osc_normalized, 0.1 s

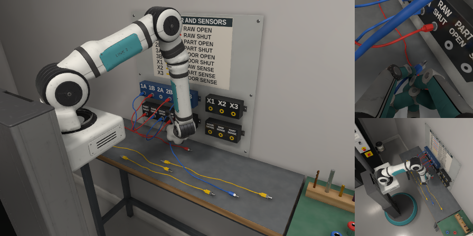R 572 10 977, 51 62 -60, 38 -79 -48, 14, tips 0 -8 146, -14 4 120, 15 22 108, -7 8 148, 20 7 92. Base. Camera -322 -642 1646, 73 51 -46, 56 -83 -4

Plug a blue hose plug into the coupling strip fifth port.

[0.025, 0.023, 0.035, 0.043, 0.016, -0.093, 0.99, 0.000, 0.000, 0.000, 0.000, 0.000, 0.000, 0.000, 0.000, 0.000, 0.000, 0.000, 0.000, 0.000, 0.000, 0.000, 0.000, 0.000, 0.000]
